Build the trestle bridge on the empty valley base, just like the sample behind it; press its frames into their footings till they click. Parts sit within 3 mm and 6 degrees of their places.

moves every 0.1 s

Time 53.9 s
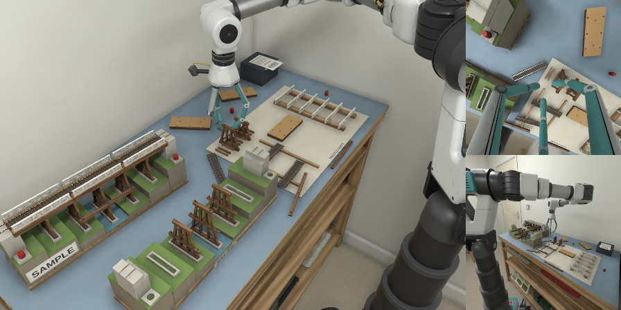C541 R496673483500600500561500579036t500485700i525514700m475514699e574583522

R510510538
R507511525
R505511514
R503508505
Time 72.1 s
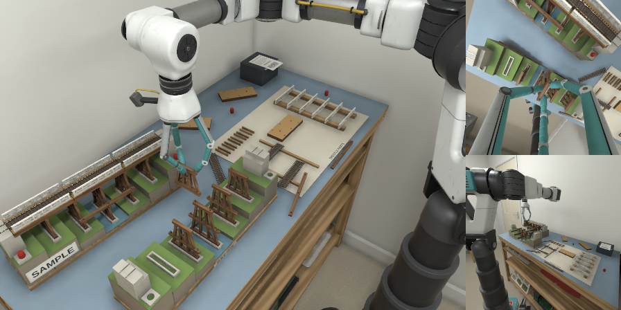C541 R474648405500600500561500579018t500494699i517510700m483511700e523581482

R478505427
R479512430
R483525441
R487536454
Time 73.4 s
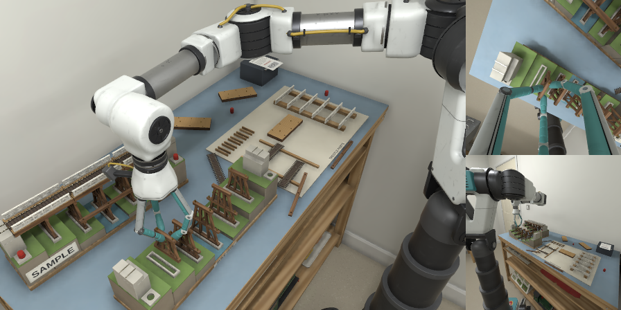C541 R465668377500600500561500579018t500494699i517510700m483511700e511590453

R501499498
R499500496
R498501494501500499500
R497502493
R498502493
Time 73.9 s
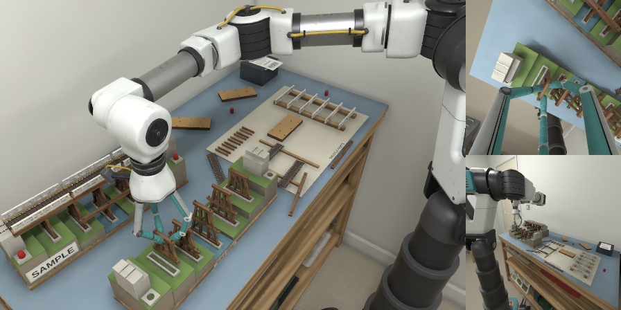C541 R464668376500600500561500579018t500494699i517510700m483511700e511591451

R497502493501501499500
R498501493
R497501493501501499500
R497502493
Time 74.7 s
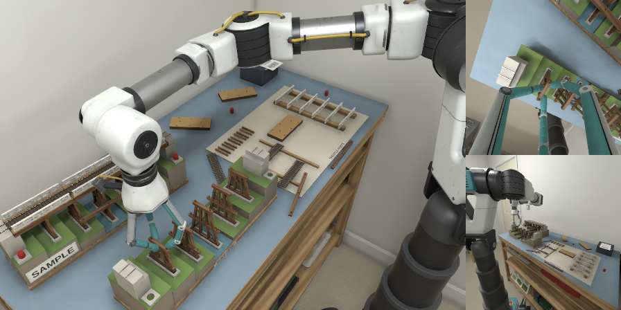C541 R462670373502600502562497579018t500494699i517510700m483511700e510591445

R501504499
R501505499
R501505499
R502506499
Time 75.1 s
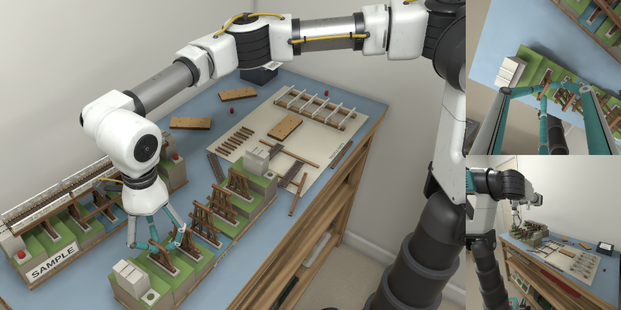C541 R462672373502600502562497579018t500494699i517510700m483511700e510592445

R502505499
hold
hold
R501499499
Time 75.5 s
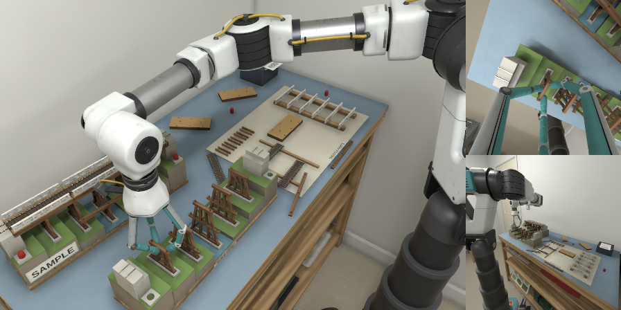C541 R462673373502600502562497579018t500494699i517510700m483511700e510593445

hold
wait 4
Rt500494501i504502500m495503500
Rt500497499i505503500
Rt500497499m496502499
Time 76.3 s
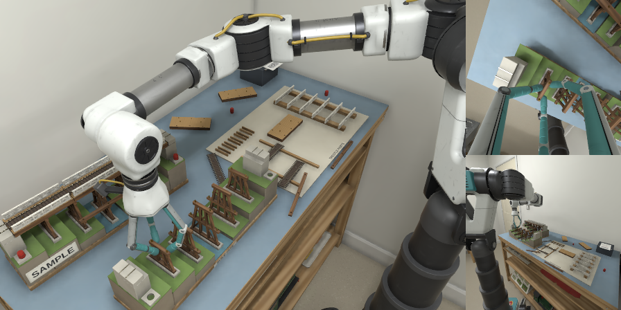C541 R462673373502600502562497579024t500491699i520512700m480513700e510593445

Rt500496499i505503499m495502499
Rt500494501i503502500m496502500
Rt500492501i502501500
hold
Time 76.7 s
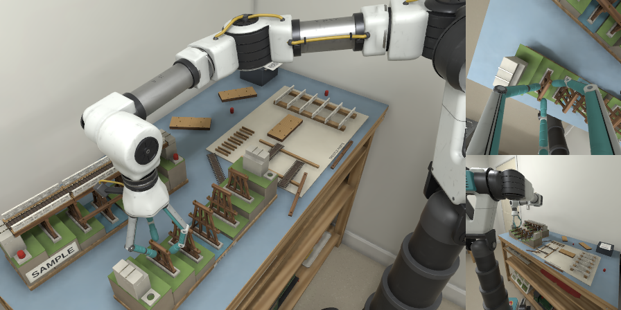C541 R462673373502600502562497579035t500485699i525514699m476515699e510593445

Rt500497501m499500500
hold
hold
R501491499
R503483500
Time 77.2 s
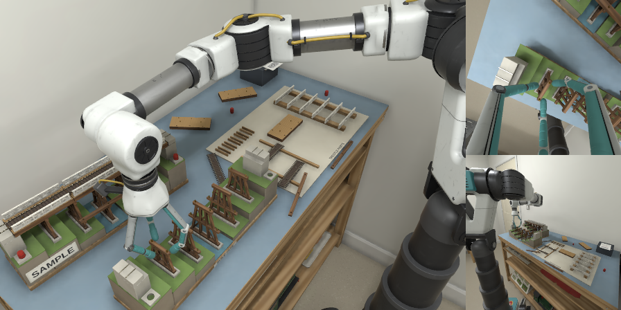C541 R462672373502600502562497579038t500482700i525514699m475515700e510592445

R510476506500499500500
R519475515500498500500
R530480525500493499500
R539487532500487499500
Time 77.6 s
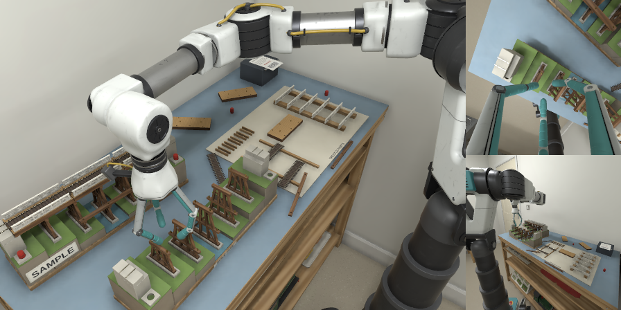C541 R467665378502600502559497581038t500482700i525514699m475515700e511589452

R543494535499481498500
R543497535499478498500
R542499534499476498500
R541499533499475498500
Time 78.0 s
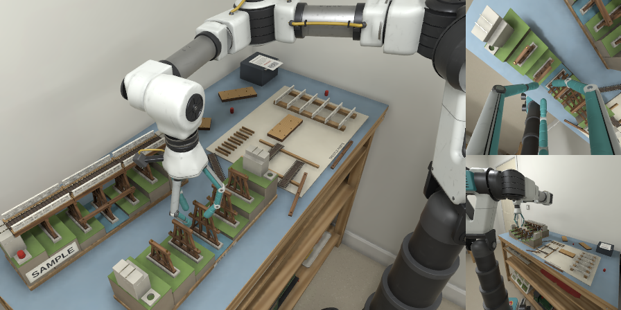C541 R481664389502600501538498593038t500482700i525514699m475515700e516589467

R541499533500475498500
R541499533500475498500
R541499533500475497500
R541500532500475497500
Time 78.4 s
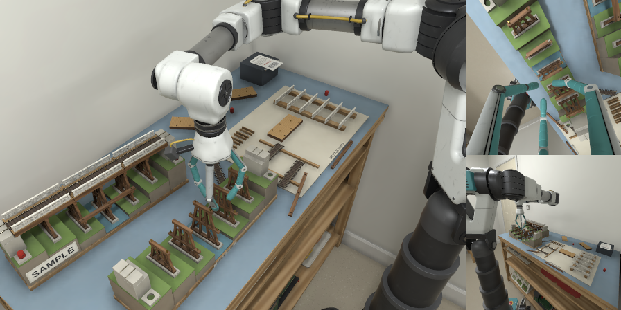C541 R493664400504600502511498599038t500482700i525514699m475515700e522589480

R541500532500475497500
R541500532500475497500
R541499533500475498500
R541499533500475498500
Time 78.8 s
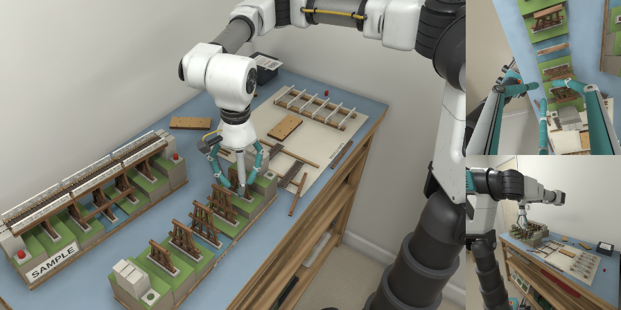C541 R506664411505600503483498599038t500482700i525514699m475515700e530588491

R540500532500475498500
R540501532501475497500
R540502532501475497500
R540503532501475497500
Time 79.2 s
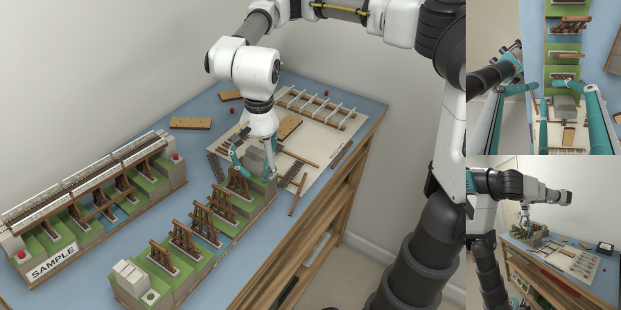C541 R519665421506600505457499590038t500482700i525514699m475515700e539588501

R541504532501475498500
R541506532501475498500e538493530
R540508531501475498500
R539511531501475498500
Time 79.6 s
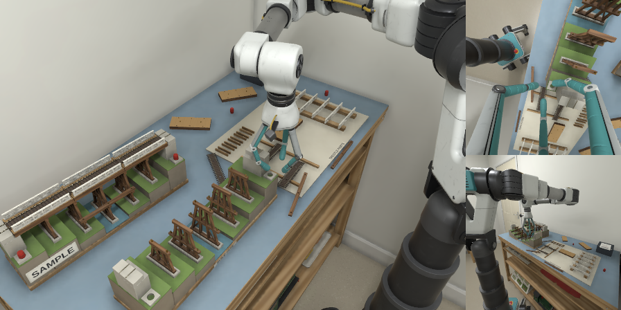C541 R531667432506600507434499575038t500482700i525514699m475515700e550586510

R538515529501475498500
R537520529502475498500
R536527528502475498500
R535533526502476498500
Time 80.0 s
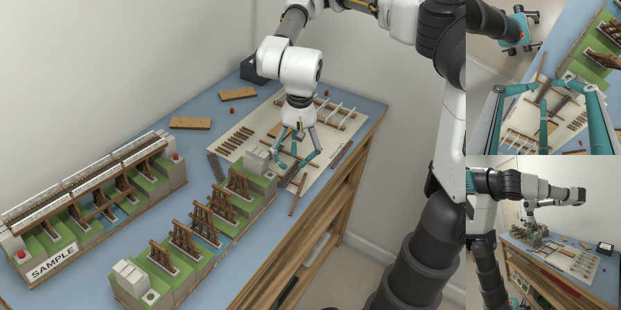C541 R543674442506599510416499554038t500482700i525514699m475515700e562586516

R531540523501480499500
R526544519501486499500
R518544513
R511540507
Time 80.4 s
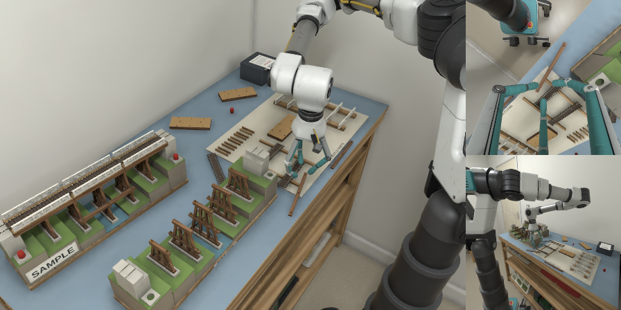C541 R550688448505599512409500541038t500482700i525514699m475515700e570588520

R505532503500498500500
R503523500
R502513500
R501506499
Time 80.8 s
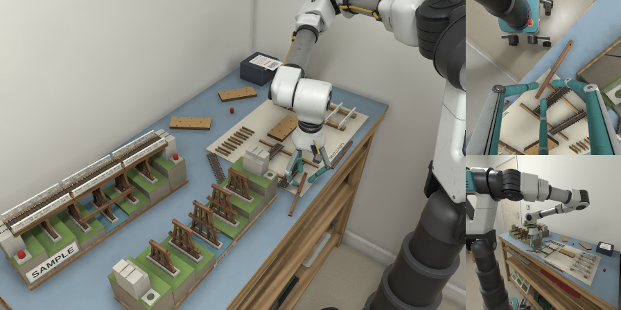C541 R551696449505599512408500539038t500482700i525514699m475515700e569591519

hold
hold
hold
R499498493
R496496487
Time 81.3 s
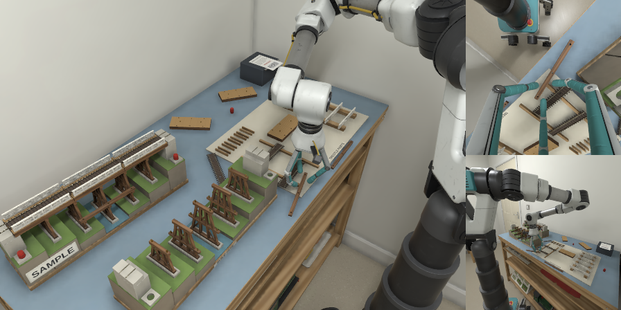C541 R551696448505599512408500539038t500482700i525514699m475515700e569592519

R492497479
R490499475499500501500e476505487
R491503477e479505489
R494505483
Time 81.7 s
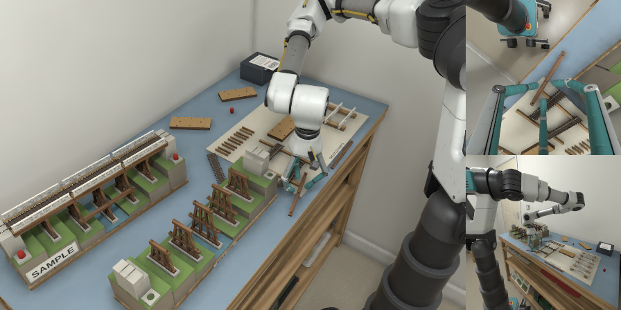C541 R548696442505599511408500539038t500482700i525514699m475515700e561594515

hold
R500503496
hold
hold
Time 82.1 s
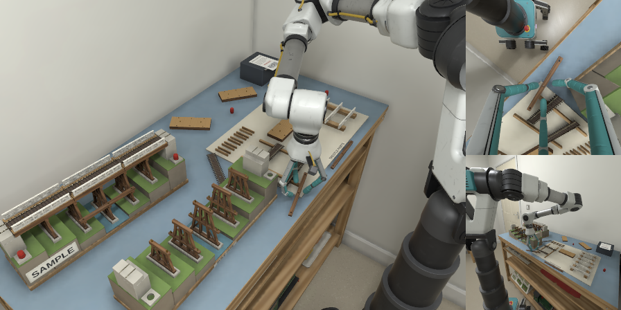C541 R547698440505599511408500539038t500482700i525514699m475515700e558595513

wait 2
R501500499
R501502499
R502505499
R502506499
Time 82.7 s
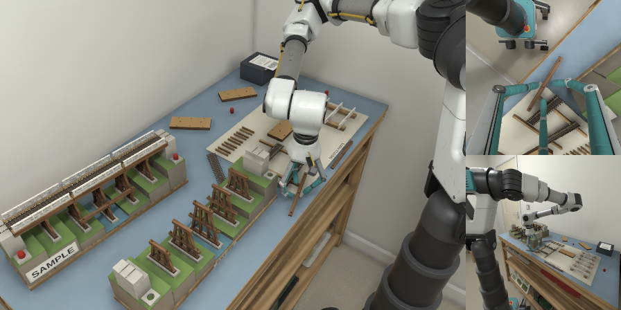C541 R547698440505599511408500539038t500482700i525514699m475515700e558595513

R502507499
R501507499501500500500
R502507499
R501505499
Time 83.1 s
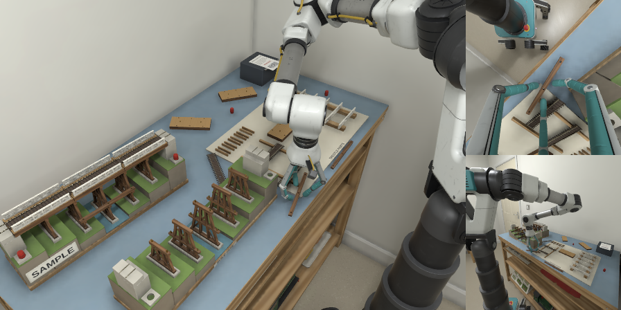C541 R547701440505599512408500539038t500482700i525514699m475515700e558597512

R501503499
R501501499
hold
hold
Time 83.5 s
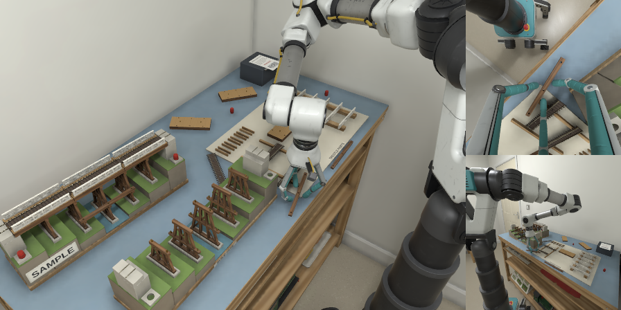C541 R547702440505599512408500539038t500482700i525514699m475515700e557597512

hold
Rt500503501i496497500m505497500
hold
Rt500504500i496497500
Rt500505500i496498500m504497500
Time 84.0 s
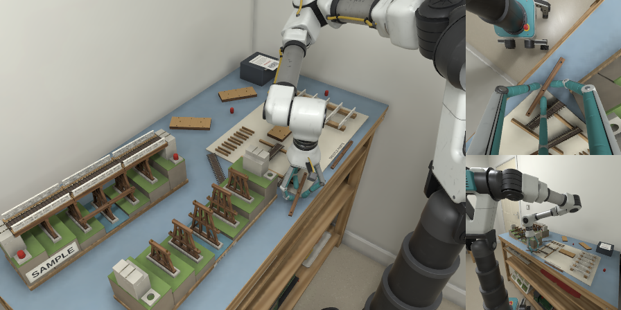C541 R547702440505599512408500539028t500486700i520511699m480512699e557597512

Rt500506499
Rt500505499
Rt500506499
Ri498499500m502499500
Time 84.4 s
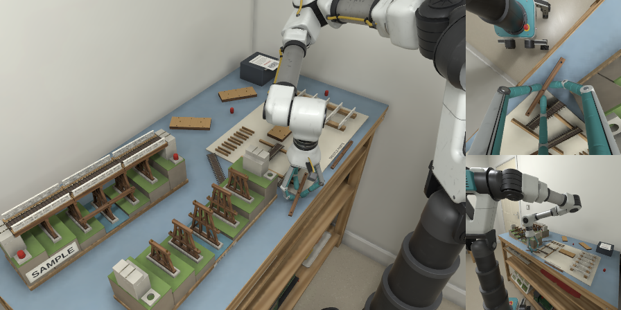C541 R547702440505599512408500539023t500490700i518511699m482511700e557597512

Ri498498500m503499500
Rt500507499i497497501m503498500
Rt500508498i497496500m503497499
Rt500509497i498496500m501497499
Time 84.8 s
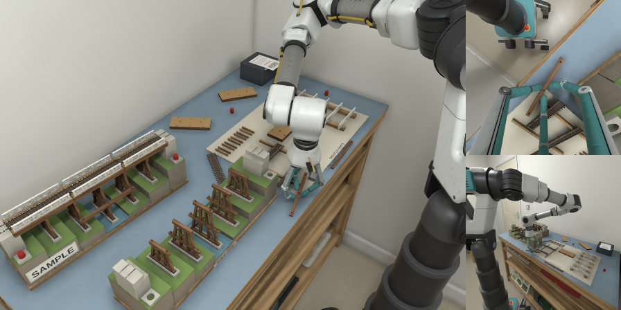C541 R547702440505599512408500539019t500490701i516510700m484510700e557597512

Ri499496499m500496499
Ri502497499m498496499
Rt500509497i505498499m497496499
R500496499
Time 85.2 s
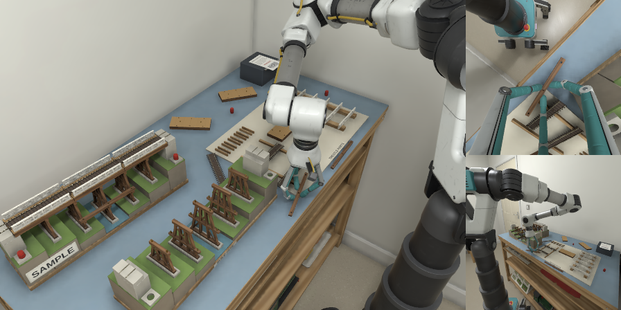C541 R547702440505599512408500539021t500491701i519511700m482510699e557597512

R500490499
R500481499
R502472499
R502461499
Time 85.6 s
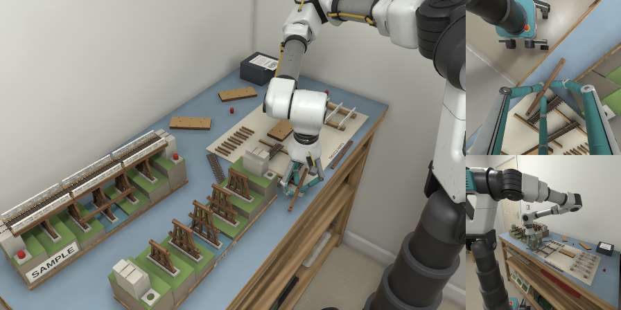C541 R547696440505599512408500539023t500492700i520511700m481510699e558595513

R502451499
R497443495499502500500
R490438490499503500500
R477443480498505501500
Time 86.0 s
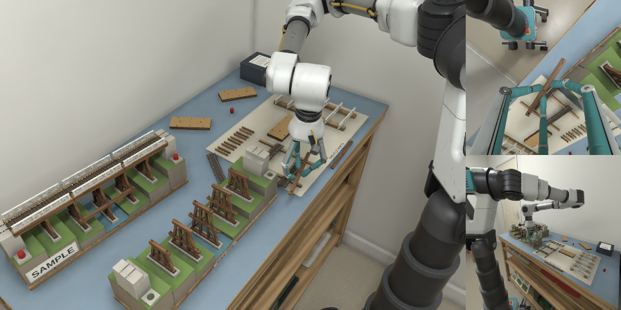C541 R545679438504599510409500541023t500492700i520511700m481510699e560590515

R464454469498506501500e471489485
R454468460497507501500e460493476
R447477455497507501500
R445482453497507501500
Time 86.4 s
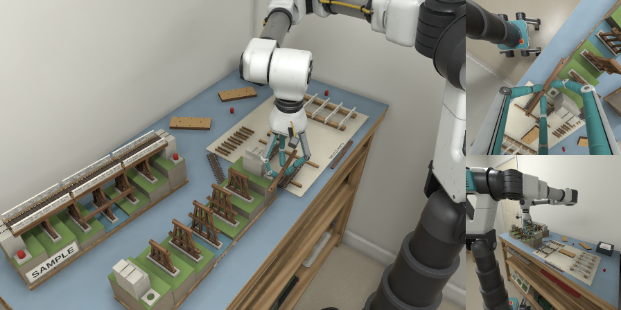C541 R530668427504600507412500548023t500492700i520511700m481510699e548587508

R445484453497507502500
R445485453497507503500
R444486453497508503500
R445486453497507503500
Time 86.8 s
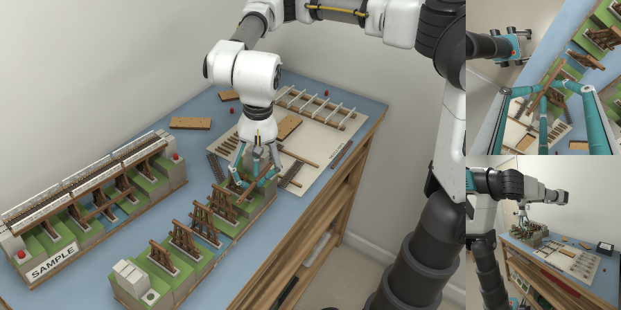C541 R512664412503600504416500555023t500492700i520511700m481510699e534587496

R447486454497507503500e469496463
R451488458497506503500e473497464
R456492463497505502500e478496469
R467500471e484501475
